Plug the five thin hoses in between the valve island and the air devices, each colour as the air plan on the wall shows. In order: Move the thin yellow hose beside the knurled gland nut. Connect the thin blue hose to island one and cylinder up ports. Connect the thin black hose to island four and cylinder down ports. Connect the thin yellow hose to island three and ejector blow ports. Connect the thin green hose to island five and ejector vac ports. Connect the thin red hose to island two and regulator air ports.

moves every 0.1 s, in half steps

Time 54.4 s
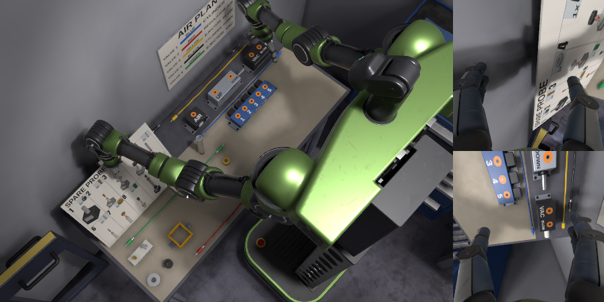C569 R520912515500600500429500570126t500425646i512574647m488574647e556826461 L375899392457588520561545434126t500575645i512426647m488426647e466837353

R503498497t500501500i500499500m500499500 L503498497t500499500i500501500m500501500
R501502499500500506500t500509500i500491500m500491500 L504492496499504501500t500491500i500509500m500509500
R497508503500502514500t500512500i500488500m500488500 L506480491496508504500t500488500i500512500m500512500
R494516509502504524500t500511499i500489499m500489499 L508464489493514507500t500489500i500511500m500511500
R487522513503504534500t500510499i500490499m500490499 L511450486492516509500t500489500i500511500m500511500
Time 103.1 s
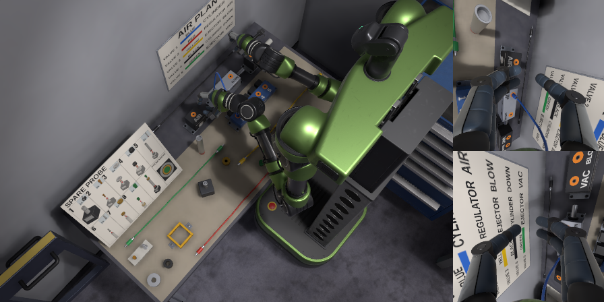C569 R494905515462575554562564455024t500479646i512520647m488520647e604904456 L464909449441578519436440548023t500520645i512480647m488480647e545903357

R503558500e501556499 L501558499e501556499
R503556500e500556500 L501556499e500556500
R501554499e500556500 L501554499e500556500
R501552499e499556501 L501552499e500556500
R501550499e497556500 L501550499e499556501
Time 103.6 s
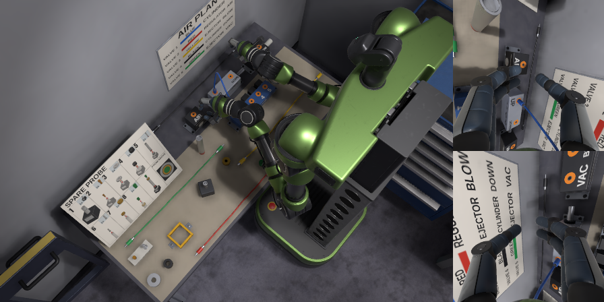C569 R494916515462575554562564455024t500479646i512520647m488520647e604915456 L464921449441578520436440548023t500520645i512480647m488480647e545914357

R501542499e496556501 L503542500e499558504
R501526499e496540501 L503526500e499542504
hold
hold
hold
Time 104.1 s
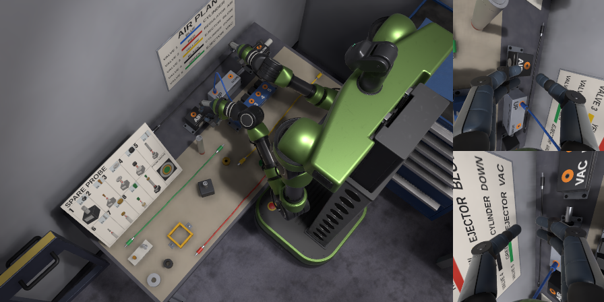C569 R494920515462575554562564455024t500479646i512520647m488520647e603923456 L464925449441578520436440548023t500520645i512480647m488480647e545922358

R503504503504500493500 L493504499494500503500
R503506506508500486500 L483508500489500506500
R501512513513500479500 L467514502479502507500
R503518520515500473500 L458518503472502509500
R503524525517500466500 L445524505463504509500
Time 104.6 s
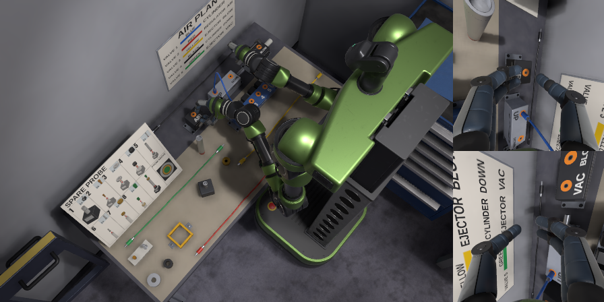C569 R494922518471575559570559459024t500479646i512520647m488520647e601922457 L459927449438578511439444556023t500520645i512480647m488480647e544922361

R504526530518500459500 L436528507456506510500
R503528534520498452500 L428532508453506510500
R502528535522498443500 L424532506451508510500
R503530537525496440500 L418534503449510509500
R503534537525494438500 L417532502448512507500
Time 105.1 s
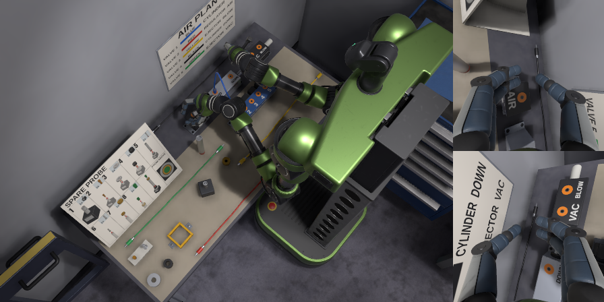C569 R495928525497571570587536468024t500479646i512520647m488520647e593921459 L443934450433573489445462575023t500520645i512480647m488480647e537923373

R507538535524490436500 L414532502446514506500
R509540537521490436500 L414530502445516505500
R506538540515488436500 L414530505441518506500
R502534544511490435500 L417532505438520506500
R495532548505488438500 L422534508438522506500
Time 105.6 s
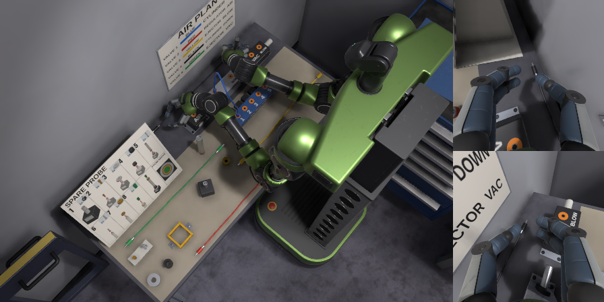C569 R496936534521558579597497477024t500479646i512520647m488520647e585919461 L426940451428562469456494590023t500520645i512480647m488480647e528921384

R490532550502490443500 L431536507441522503500
R486538548498490453500 L439534507448520499500
R486546548498492465500 L446530506455518495500
R489554542498492476500 L455530506465516493500
R492558537498494484500 L462530507472512492500
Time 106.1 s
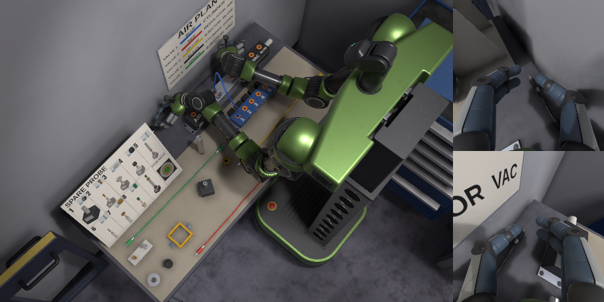C569 R494945543531550581594470482024t500479646i512520647m488520647e575915466 L414947452424551459468525591023t500520645i512480647m488480647e519918393

R492552528 L472528506482508493500
R493542521 L482526504489506494500
R494528511 L492518503
R499514504499498501500
hold
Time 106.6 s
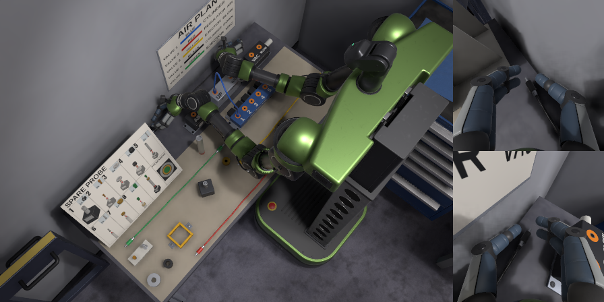C569 R492952547532550581593467484024t500479646i512520647m488520647e572913468 L410951453424550458472533590023t500520645i512480647m488480647e516917396

hold
hold
R501516499500504500500t500503500i500497500m500497500 L501516499500496500500t500498501i500503500m500503500
R501532499500508500500t500506498i500496499m500496499 L503534497500492500500t500495498i500505498m500505498
R501546499500510500500t500502500i500498500m500498500 L503546497500492500500t500498500i500503500m500503500
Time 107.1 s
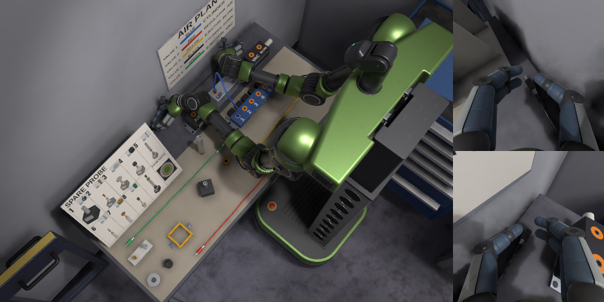C569 R493955547533550580593467482017t500483645i512517646m488517646e572913469 L410955453425550456470533590017t500517645i512483646m488483646e515916396

R501546499500508500500t500506498i500495498m500495498 L504546499501494501500i500501500m500501500
R503538497500508500500t500499501i500500501m500500501 L506538497500494500500
R503526497500508500500t500498501i500501501m500501501 L506528497500494500500
R504514496501508501500m500502501 L506514497500492500500
R504506496500510500500 L504506496500490500500
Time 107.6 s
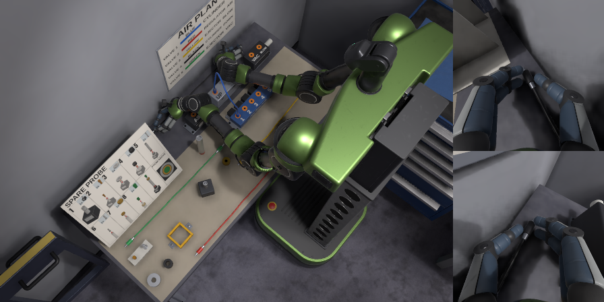C569 R493961546538550578592467476018t500482646i512517647m488517647e568911470 L411961452427550453466533588018t500518645i512483646m488483647e514916398

R507502496500510500500 L504502496500488500500
R507500496500512500500 L506500494500488500500
R507500496500512500500 L507498496500488500500
R507500496500512500500 L507498496500488500500
R507500496500512500500 L507498496500488500500
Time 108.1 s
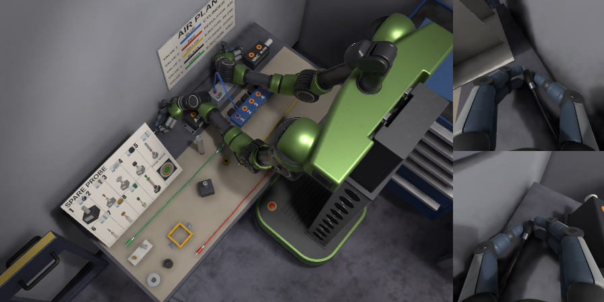C569 R494961546544549575589467469018t500482646i512517647m488517647e565909470 L412961451431550447458533585018t500518645i512483646m488483647e513914400

R507500496500512500500 L504500496500488500500
R507500496500512500500 L506500494500488500500
R507500496500512500500 L506500494500488500500
R507500496500512500500 L506500494500488500500
R507502496499512501500 L506500494500488500500
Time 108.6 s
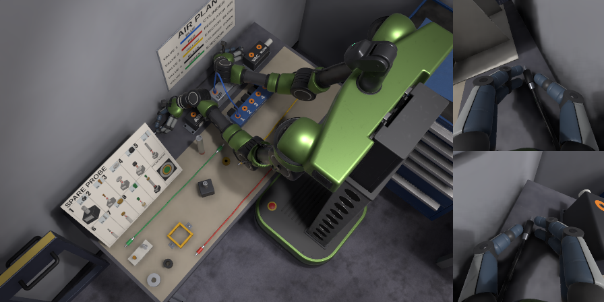C569 R495961545550549571587468462018t500482646i512517647m488517647e562907471 L413961450436550442452532581018t500518645i512483646m488483647e512913403

R507502496499510501500 L506500494500490500500
R506504497499510499500 L504502496500490500500
R506504497499508499500 L504502496
hold
L503502497
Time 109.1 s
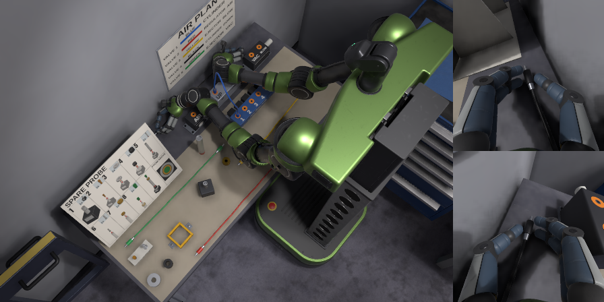C569 R495961544553550568584468457018t500482645i512517647m488517647e559905471 L413961450439550439447532579018t500518645i512483646m488483647e511912404

Lt500500501
Rt500499500
hold
Rt500505500i500494500m500495500 Lt500494500i500505500m500505500
Rt500504500
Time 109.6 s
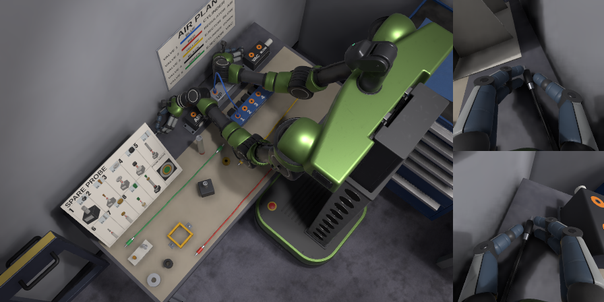C569 R495962544554550568584468457014t500484645i512515647m488515647e559905471 L413962450439550439447532579013t500515646i512485647m488485647e511912405

Rt500504500i500494499m500494499 Lt500494499i500505500m500505500
Rt500504500i500494499m500494499 Lt500499500i500505500m500501500
Rt500499501i500494500m500499500 Li500505500
Rt500499500 Li500505500
Rt500501500i500498500m500498500 Li500505500
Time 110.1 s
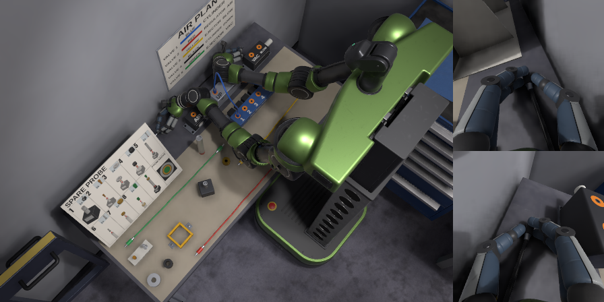C569 R495962544554550568584467457007t500486645i512507647m488514647e559905471 L413962450439550439447532579007t500513646i512492647m488486647e511912404

Rt500510496i500495497m500491497 Lt500494498i500503499m500505498
Rt500519491i500488493m500484493 Lt500485493i500509495m500513495
Rt500524487i500484491m500478490 Lt500477488i500514492m500519492
R503496500t500520489m500477489 L501494499t500478487i500514492m500522490
R504488499i500491495m500476488 L503486500t500481489m500524489
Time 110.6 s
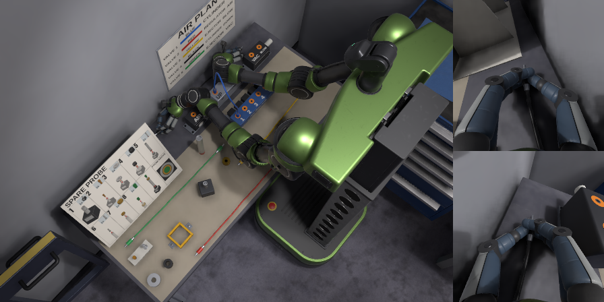C569 R495962544554550568584467457000t500492643i512498642m488514647e559905471 L413962450439550438447533579000t500507643i512501642m488485648e511912404

R503478497t500517491i500492496m500475488 L503476500t500485492i500507496m500523489
R500464497t500512495i500496498m500479491 L504464501t500491497i500502499m500519492
R500458497t500506498i500501500m500484493 L504460501t500496499i500499501m500515494
R500458497t500504499i500502501m500485494 L504460501
R500468497t500505498 L504466501t500494498
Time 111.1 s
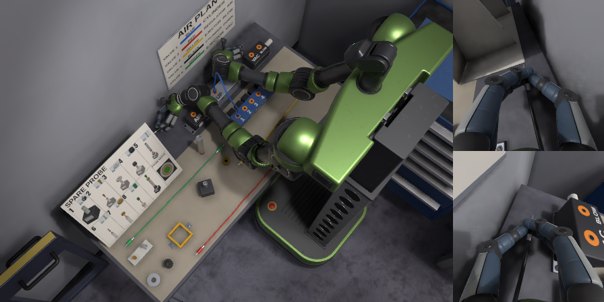C569 R495955544554550568584467457000t500491644i512500643m488514647e561907471 L414955450439550439447532579000t500509644i512500643m488485648e512913404

Rt500506498
R501490499
hold
hold
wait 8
R501496499 L501496499
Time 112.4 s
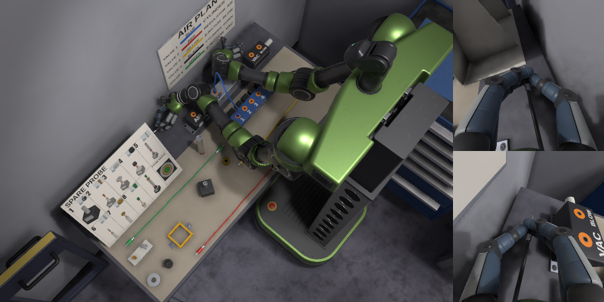C569 R495954544554550568584467457000t500490644i512500643m488514647e561907471 L414954450439550439447533579000t500509644i512500643m488485647e512913404

R501490499e496490501 L501488499e496488504
R501476499e496476501 L501476499e496476504
R503460500e497460503 L503460500e496458504
R503444500e499448501 L503444500e496448504
R503432500e499444501 L503432500e497442503
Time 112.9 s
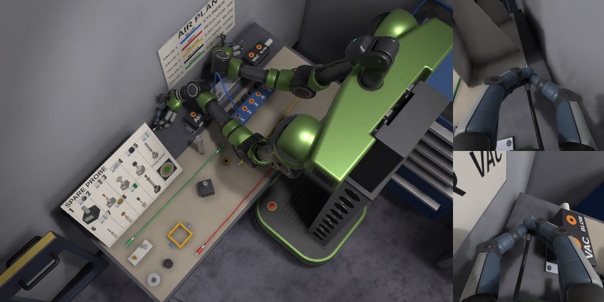C569 R495947544554550568584467457000t500490644i512500643m488514647e561902471 L414947450439550438447532579000t500509644i512500643m488485647e512908404

R501432499e499442501 L501432499t500494498m500515493e497442503
R501438499e496442501 L501436499e497442503
R501442499e496442501 L501442499e496442504
R501442499t500506498m500485493e496442501 L501442499e496442504
R503442500e497442503 L501442499e496442504
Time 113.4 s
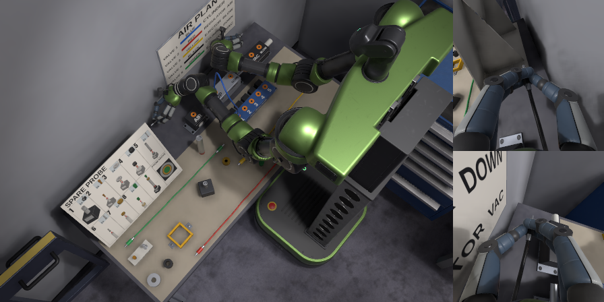C569 R495935544554550568584467457000t500490644i512500643m488514647e561891470 L414935450439550438447533579000t500510645i512500643m488486647e512897403

R503444500e497442503 L501442499e496442504
R503444500e496442501 L503444500e496442504
R501444499e496442501 L503442500e496442504
R501444499e496442501 L503444500e496442504
R501442499e496442501 L501442499e496442504
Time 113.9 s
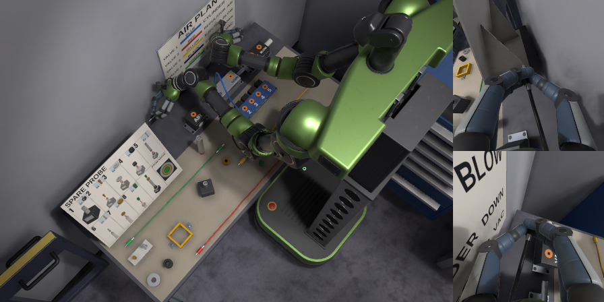C569 R495924544554550568584467457000t500489645i512500643m488513647e561880470 L414924450439550438447533579000t500510645i512500643m488486647e512886403

R501444499e496442501 L501444499e496442504
R503450500e496442501 L501450499e496442504
R503464500e494448503 L501464499e496448504
hold
hold
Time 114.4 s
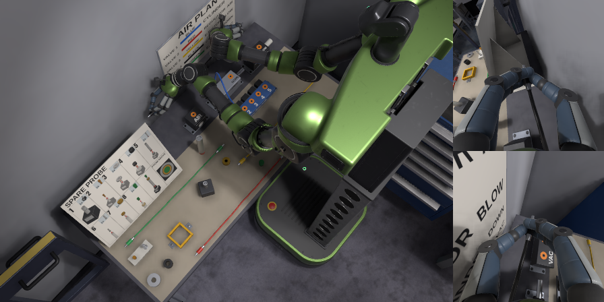C569 R495916544554550568584467457000t500489645i512500643m488513647e561870471 L414916450439550438447533579000t500510645i512500643m488486647e512876404

hold
R501496499 L503496500
hold
hold
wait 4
R506498500499504507500t500508497i500498499m500483492 L503496497507496499500t500491497i500502499m500516493
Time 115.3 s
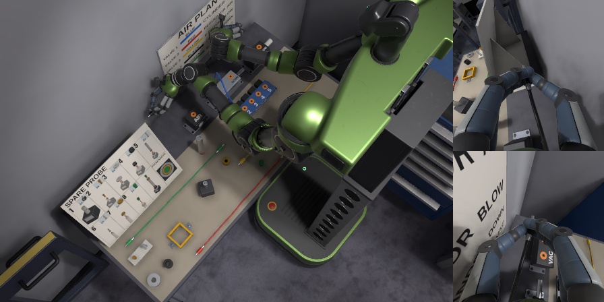C569 R495916544554550568584467457000t500489645i512500643m488513647e561869471 L414916450439550439447533579000t500510645i512500643m488486647e512876404

R508498500496508513500t500512495i500496498m500481491 L506496497513492499500t500488495i500504498m500519492
R511500503494512520500i500495498 L507494496521486498500t500488494i500505497m500519491
R513500501494514523500m500480491 L508494497524484498500t500487494m500520491
R513500501494514525500t500512495 L508494497528484497500
R513502501494514525500 L510494499528484497500
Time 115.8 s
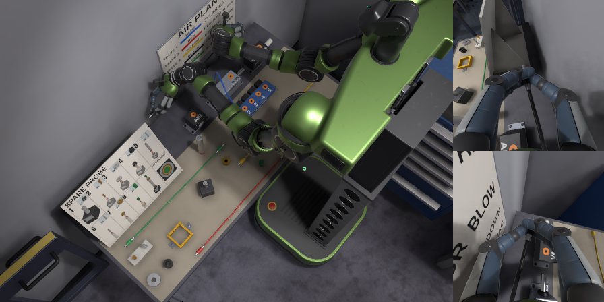C569 R496917544552558562584476452000t500490645i512498643m488513647e564871471 L415916450445559441441523578000t500509645i512501642m488486647e512876403

R511502500493516527500 L511494500530484496500
R513504499495516528500 L516494501531484497500
R516504498495516531500 L517496503533482498500
R517506497496514535500 L521496504535480498500
R520508494497514540500 L527494507538478498500
